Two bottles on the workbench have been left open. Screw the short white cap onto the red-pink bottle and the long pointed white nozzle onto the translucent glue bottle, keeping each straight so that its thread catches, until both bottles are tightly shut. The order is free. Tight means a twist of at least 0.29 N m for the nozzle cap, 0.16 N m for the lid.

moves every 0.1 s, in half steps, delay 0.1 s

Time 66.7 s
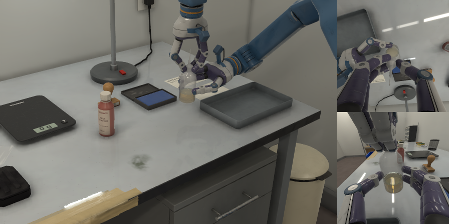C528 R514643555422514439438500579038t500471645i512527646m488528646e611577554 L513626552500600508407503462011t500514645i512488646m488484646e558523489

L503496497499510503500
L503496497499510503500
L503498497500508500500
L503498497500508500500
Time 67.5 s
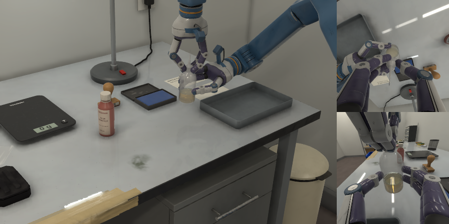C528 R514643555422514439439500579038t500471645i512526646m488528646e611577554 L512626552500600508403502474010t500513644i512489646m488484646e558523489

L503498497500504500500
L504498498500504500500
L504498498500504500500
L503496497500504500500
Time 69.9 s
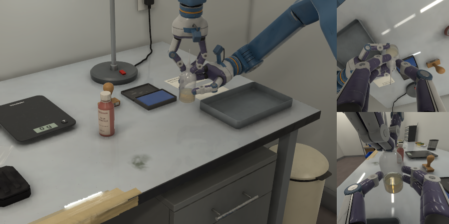C528 R514643555421514440439499579038t500471645i512526646m488527646e611577553 L512626552500600508401501486010t500513645i512489646m488484646e558523489

hold
hold
hold
hold
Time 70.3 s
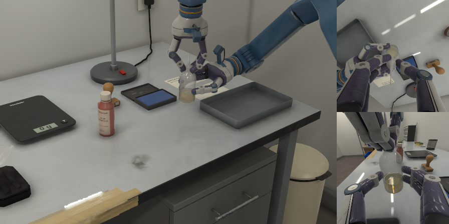C528 R514643555421515441440499580038t500471645i512526646m488527646e611576553 L512626552500600508401501485010t500513645i512489646m488484646e558523489

L503498497501508502500
L503498497501514502500
L503498497501516502500
L503498497500514500500
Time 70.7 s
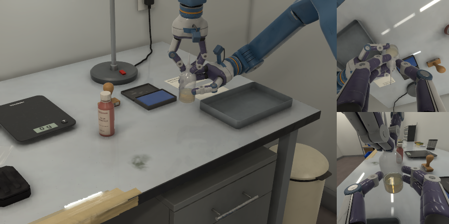C528 R514643555421515441440499580038t500471645i512526646m488527646e611576553 L512626552499600508401500488010t500513645i512489646m488484646e558523489

L503498497498514501500
Rm500485497 L503498497498514501500
L503498497501510502500
R506494493500500500500 L505498496500496500500
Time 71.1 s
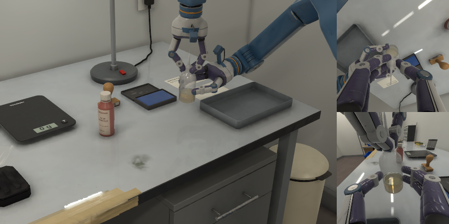C528 R514643555421515441440499580039t500470645i512526645m488527646e611576553 L512626552500600508400500498010t500513645i512489646m488485646e558524489

L505498496500494500500
hold
hold
L503498497
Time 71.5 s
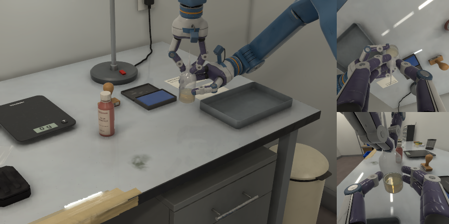C528 R514643555420515442441499581039t500471645i512526645m488527646e610575553 L512626552500600508400500496010t500514645i512489646m488485646e558524489

Rt500516495i500490497m500491498
Rt500503500i500498500m500498500
Rt500498500i500502500m500502500
Rt500497500i500504500m500504500
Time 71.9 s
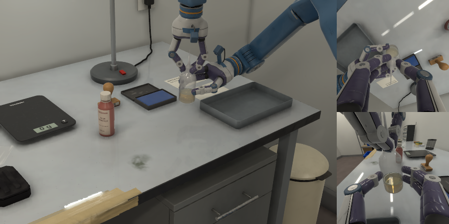C528 R514643555420515442441499581040t500469646i512526645m488527646e610575553 L512626552500600508400500496010t500514645i512489646m488485646e558524489

Rt500494499i500509500m500509500
Rt500488499i500516500m500514500
Ri500512501m500511500
Rt500494500
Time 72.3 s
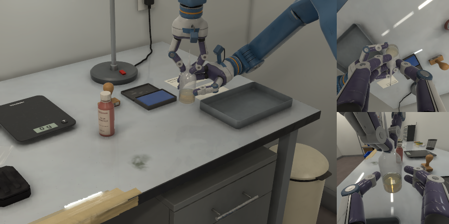C528 R514643555420515441441499580051t500464646i512532646m488533646e610576553 L512626552500600508400500496010t500514645i512490646m488484646e558524489

Rt500499500 Lt500479489i500513494m500520491
hold
L503496497
hold
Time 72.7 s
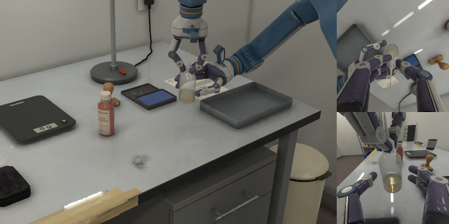C528 R514643555421515441440499580068t500456645i512542646m488542646e610576553 L512626552500600508400500497009t500513645i512490646m488484646e558524489

R512494497
R522494505
R537492518 L498498492
R554490532 L487498477
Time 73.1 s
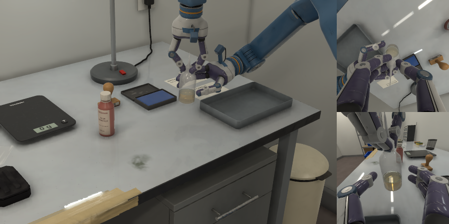C528 R515643555421515441440499580068t500457645i512542646m488542646e611575554 L512626551500600508400500497009t500513645i512490646m488484646e558523489

R565488541 L470496459500496500500
R568488543498498501500 L453496436500486500500
R563490537 L443498423498470501500
R547492527 L438498418497446499500
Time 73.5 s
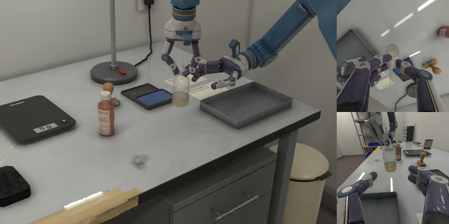C528 R528641565420515441441499580068t500457645i512542646m488542646e616570561 L506626544500600508400500492009t500513645i512490646m488484646e552522482

R529494515500498500500 L437496417496426500500
R515496504 L437496417494418501500
L437496417494416501500
L437496415495414498500
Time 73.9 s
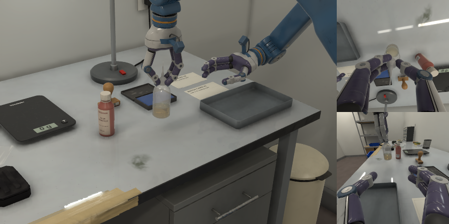C528 R534641570421514441440500580068t500457645i512542646m488542646e620569565 L495626530498600506411501455009t500513645i512490646m488484646e541522469

L437496415495416498500
L437496415495416498500
L438498414497416497500
L438498414497416497500
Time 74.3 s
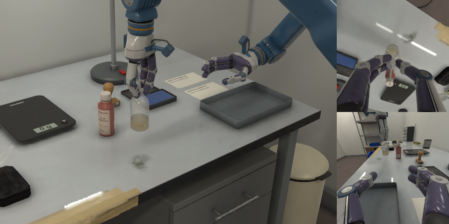C528 R534641570421515440440500580068t500457645i512542646m488542646e620569565 L480626511499600502459501409009t500513645i512490646m488484646e531526455

L441506415497426497500
L446526421497450499500t500480490i500513495m500521490
L461542439496474502500
L481542463496488502500
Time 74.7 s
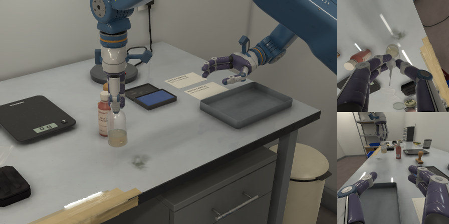C528 R534641570421515440440500580068t500457645i512542646m488542646e620569565 L467629495501600501507501400009t500513645i512490646m488484646e524533443

L496534482
L503522492
L505510491
L505504491
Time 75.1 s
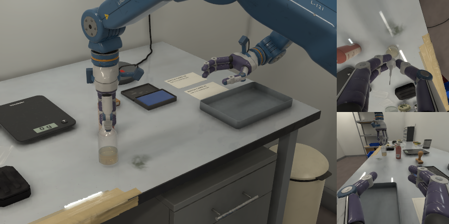C528 R534641570421515440440500580068t500457645i512542646m488542646e620569565 L464637491500600500512500401009t500513645i512490646m488484646e521538442

hold
hold
hold
hold
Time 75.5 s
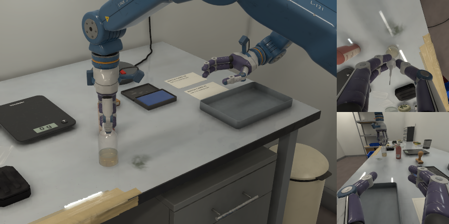C528 R535641570421515440440500580068t500457645i512542646m488542646e620569565 L464638491500600500512500401009t500513645i512490646m488484646e521538443

Lt500482492i500511495m500518492
Lt500492497i500505498m500508497
Lt500501500i500499500m500499500
Lt500503500i500497500m500497500
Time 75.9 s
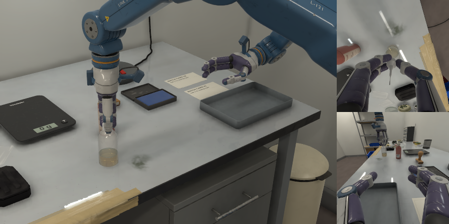C528 R534641570421515440440500580068t500457645i512542646m488542646e620569565 L464638491500600500512500401010t500514645i512489646m488484646e521538443

Lt500504500i500495500m500496500
Lt500514500i500483500m500486500
Lt500524500i500475500m500477500
Lt500520500i500476500m500481500
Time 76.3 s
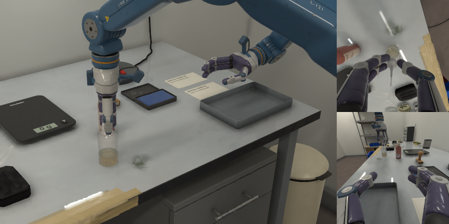C528 R534641570421515440440500580068t500457645i512542646m488542646e620569565 L464638491500600500512500401022t500520646i512483646m488479646e521538443

Li500486500m500490500
Lt500504500i500495500m500498500
Lt500501500
hold
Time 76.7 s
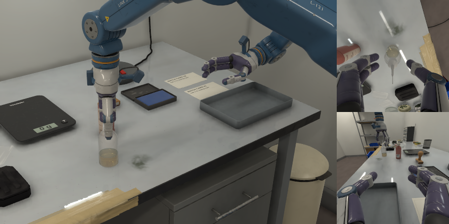C528 R534641570421515440440500580068t500457645i512542646m488542646e620569565 L464638491500600500512500401060t500539646i512462646m488461647e521538443

hold
L505480491
L508458490
L515430489
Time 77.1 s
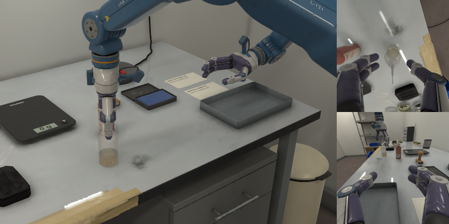C528 R534641570421515440440500580068t500457645i512542646m488542646e620569565 L464637491500600500512500401060t500539646i512462646m488462647e521538442

L518410487
L533406480
L551412472
L553434471
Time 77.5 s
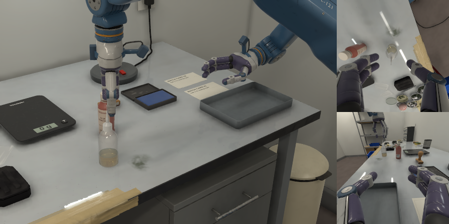C528 R534641570421514440440500580068t500457645i512542646m488542646e620569565 L467620490500600500512500401060t500539646i512462646m488462647e526531435

L542456476
L525478482
L510494489
hold
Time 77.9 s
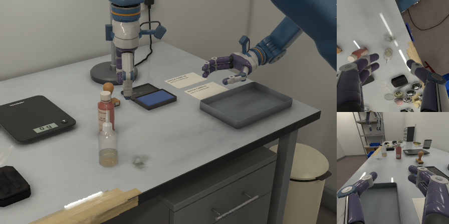C528 R535640570421514440440500580068t500457645i512542646m488542646e620569565 L475610487499600500512500401060t500539646i512462646m488462647e530527426

hold
hold
hold
hold
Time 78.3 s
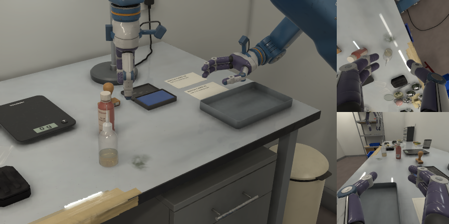C528 R534641570421515440440500580068t500457645i512542646m488542646e620569565 L475611487500600500512500401060t500539646i512462646m488462647e530527426

hold
hold
hold
hold
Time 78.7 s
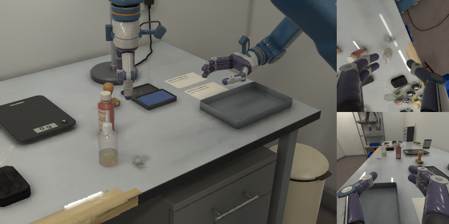C528 R534641570421515440440500580068t500457645i512542646m488542646e620569565 L475611487500600500512500401060t500539646i512462646m488462647e530527426

hold
hold
hold
hold
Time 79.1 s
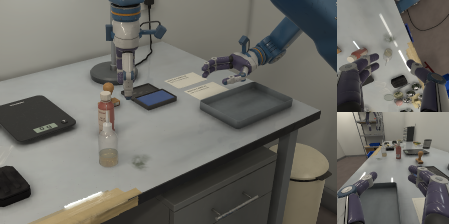C528 R534641570421515440440500580068t500457645i512542646m488542646e620569565 L475611487500600500512500401060t500539646i512462646m488462647e530527426

done
